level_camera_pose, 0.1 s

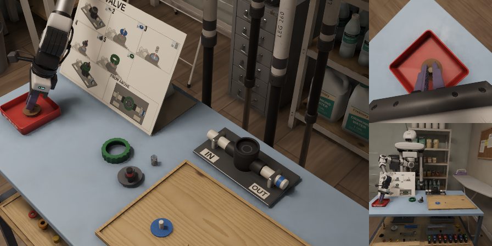R -454 982 1121, -45 89 -10, -22 0 97, 10. Base. Camera 1018, -1 69 73, 100 1 0
R387745530455589490478500597010 B500500500

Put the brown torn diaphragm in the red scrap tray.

R387747530454588490478500597023
